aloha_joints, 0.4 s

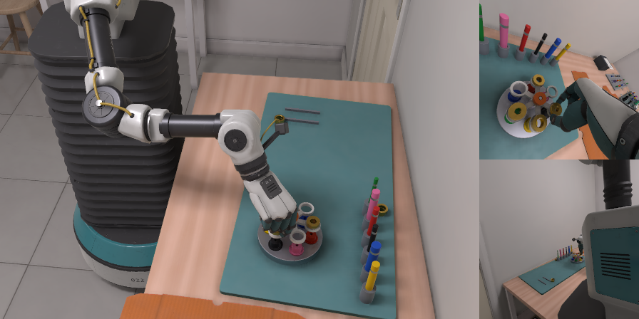R joints 16 59 80 33 -69 41, 459 -662 94, 0 0 -100, 68 -73 0, 14, tips 15 26 124, 15 64 125, 6 45 62, -10 43 55, -22 42 50. Torso joints 315. Base. Camera 395 -1373 970, -2 72 -69, 100 2 0
[0.286, 1.026, 1.393, 0.579, -1.202, 0.720, 0.14, 0.015, 0.026, 0.124, 0.015, 0.064, 0.125, 0.006, 0.045, 0.062, -0.010, 0.043, 0.055, -0.022, 0.042, 0.050, 0.315, 0.000, 0.000, 0.000]

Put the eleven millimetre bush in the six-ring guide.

[0.282, 1.039, 1.411, 0.588, -1.215, 0.730, 0.26, 0.015, 0.018, 0.125, 0.015, 0.074, 0.126, 0.006, 0.045, 0.064, -0.010, 0.042, 0.056, -0.021, 0.041, 0.051, 0.315, 0.000, 0.000, 0.000]
